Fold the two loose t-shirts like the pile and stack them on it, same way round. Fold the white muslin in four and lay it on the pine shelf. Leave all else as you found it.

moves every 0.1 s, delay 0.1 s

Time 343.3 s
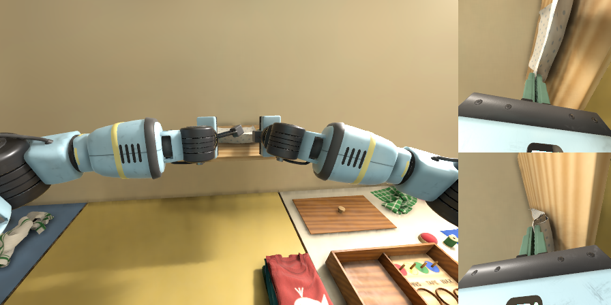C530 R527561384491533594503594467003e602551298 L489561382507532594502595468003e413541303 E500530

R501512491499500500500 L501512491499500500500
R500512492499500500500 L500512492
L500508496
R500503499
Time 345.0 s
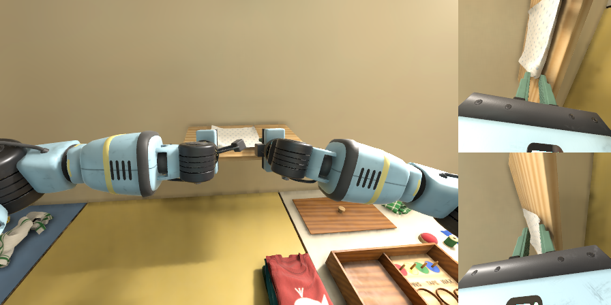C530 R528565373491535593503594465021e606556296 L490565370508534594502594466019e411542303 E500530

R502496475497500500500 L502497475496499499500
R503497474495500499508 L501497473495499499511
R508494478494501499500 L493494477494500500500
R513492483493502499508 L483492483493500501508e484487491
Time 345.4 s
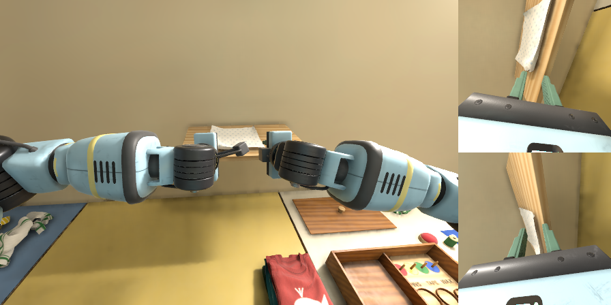C530 R530563362492541591503591460032e609554294 L489563359507540591503591459032e409540302 E500530

R516491486492503499500 L478492486492499501500
R515492488492502499500 L480492487492499500500
R510496492 L488496491495499500500
R504498497498501500500e502494498 L496498497
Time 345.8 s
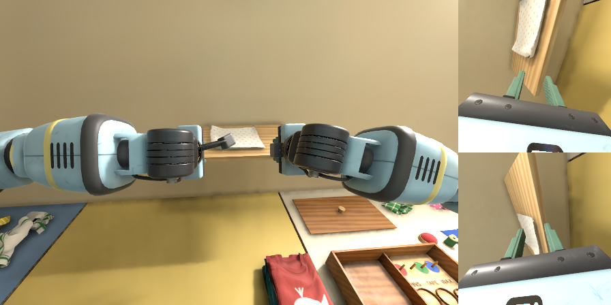C530 R536560358495549587503587451040e612551292 L481560355506549587503587451040e403536298 E500530

hold
hold
hold
hold
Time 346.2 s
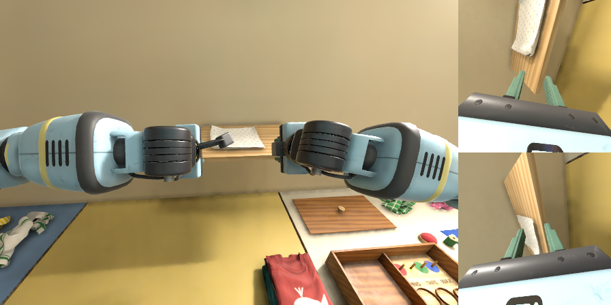C530 R536560357496550586503587450040e612550292 L481560354506549587503587450040e402536298 E500530

R504504497498500500503 L495504497498500500504
R508509494496500500509 L489509495495500500510
R512513491494500500500 L484513493494501500500
R514516489493501500508 L482515491493501500507
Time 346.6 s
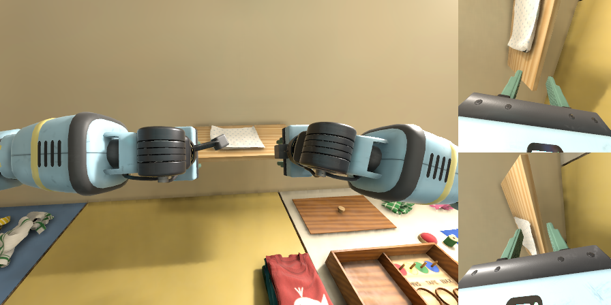C530 R539564355495555584503584445049e615551290 L477564352506554584503584446050e398537296 E500530

R516519488492501499500 L478519488492500500500
R518521486491501499508 L475521487491500500508
R520522485490501500500 L474522487490501500500
R521522484489501500508 L473522486489501500508
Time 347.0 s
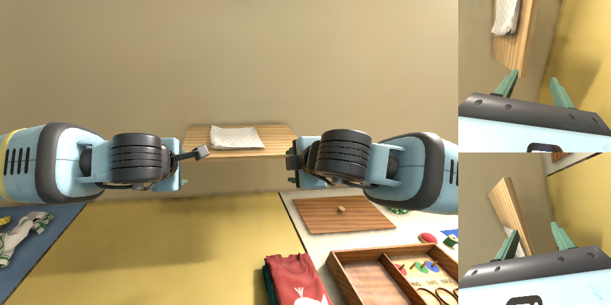C530 R546571350497564577502577436065e619553286 L468571348506563577502577437065e391540292 E500530

R521523484489501500500e516502485 L472524486489500501500
R521524484489501499507e515501485 L472524486489500501508
R520523484490501499500 L473523487490500500500
R519521485490501500506 L474520487491501500505
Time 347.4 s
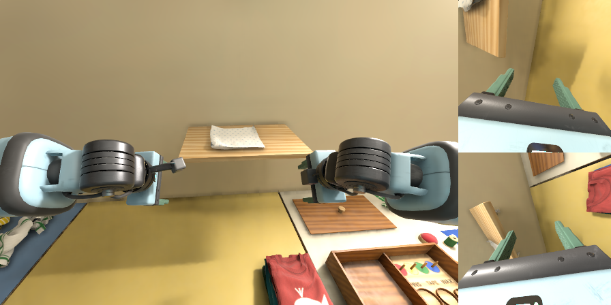C530 R556582342499576565502565424080e628555278 L455582341507576565501565424081e378545282 E500530

R517520487491501500500 L477520488491501500500
R515517488492501500504 L480517490492500500504e487502484
R512514490493501499500 L483514492493500500500
R510510493495501499500 L487510494495500501500
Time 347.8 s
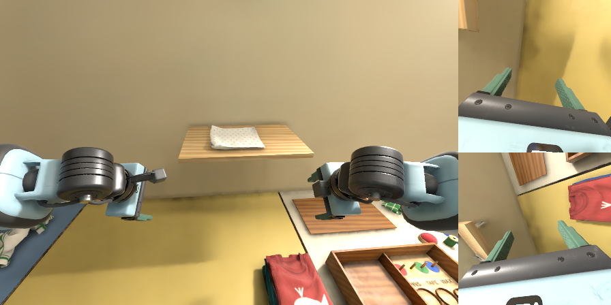C530 R562590337499583555501555417090e631556273 L446590337507583555501555417090e372547275 E500530

R506507496 L493507496
R502502499499500500500 L497502499499500500500
R500500500
hold
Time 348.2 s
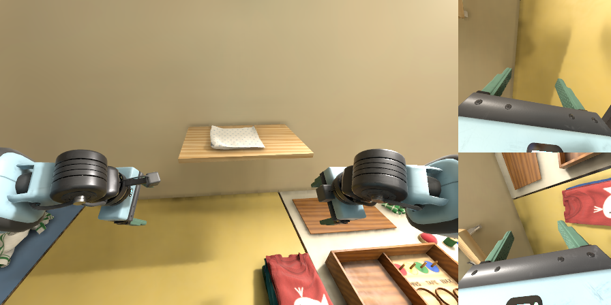C530 R564592336500585553500553415090e632557272 L444592336507585553500553415090e371547274 E500530

hold
hold
hold
hold
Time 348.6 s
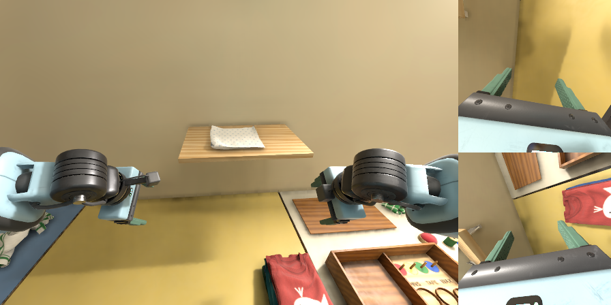C530 R564592336500585553501553415090e632557272 L444591336507585553500553415090e371547274 E500530

hold
hold
hold
hold
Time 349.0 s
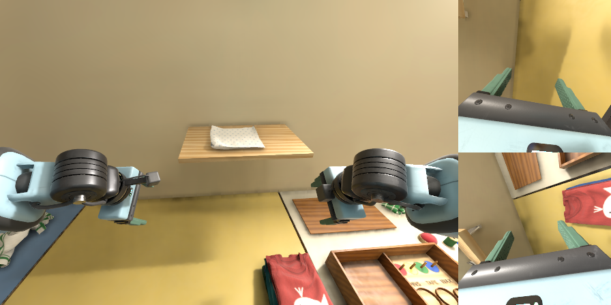C530 R564591336500585553501553415090e632557272 L444591336507585553500553415090e371547274 E500530

done
